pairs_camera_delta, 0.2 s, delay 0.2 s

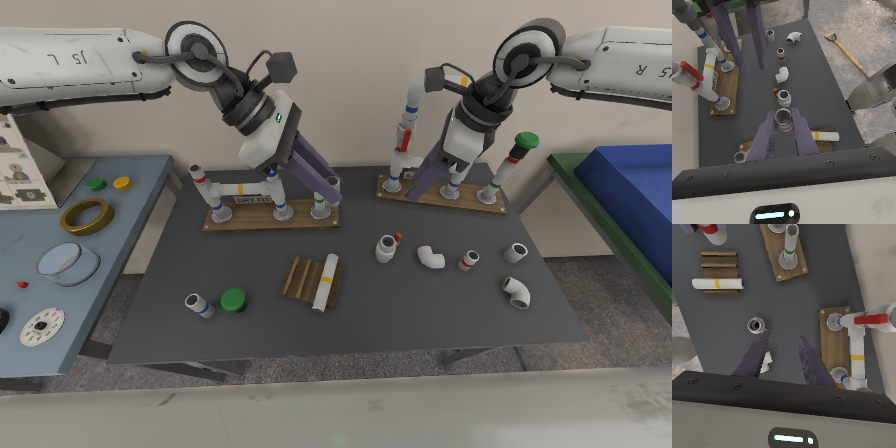R 166 -80 517, -24 47 85, 39 -75 53, 49. L -4 -63 451, 62 50 61, -8 81 -58, 25. Base. Head -2 54. Camera 571, 0 -58 -81

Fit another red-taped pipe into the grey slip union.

R: position x=+95 y=+37 z=+15 rotation rx=-1.7 ry=+2.0 rz=-3.2 | L: position x=-57 y=-83 z=+4 rotation rx=-0.1 ry=-2.6 rz=-3.2 grip=-25 | base forward=+0 left=+0 turn_left=+0.0
